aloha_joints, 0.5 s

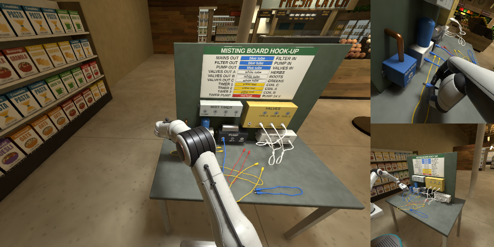R joints -29 49 75 -67 79 121, 740 191 856, 30 1 -95, 6 -100 1, 0, tips 25 52 154, 26 79 157, 9 64 89, -14 61 80, -31 59 72. Torso joints 502. Base. Camera 30 162 1584, 80 3 -59, 4 -100 0
[-0.507, 0.854, 1.309, -1.178, 1.385, 2.115, 0.00, 0.025, 0.052, 0.154, 0.026, 0.079, 0.157, 0.009, 0.064, 0.089, -0.014, 0.061, 0.080, -0.031, 0.059, 0.072, 0.502, 0.000, 0.000, 0.000]

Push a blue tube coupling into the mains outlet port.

[-0.497, 0.913, 1.210, -1.189, 1.439, 2.133, 0.00, 0.027, 0.073, 0.143, 0.030, 0.059, 0.145, 0.009, 0.064, 0.089, -0.014, 0.061, 0.079, -0.030, 0.059, 0.073, 0.502, 0.000, 0.000, 0.000]
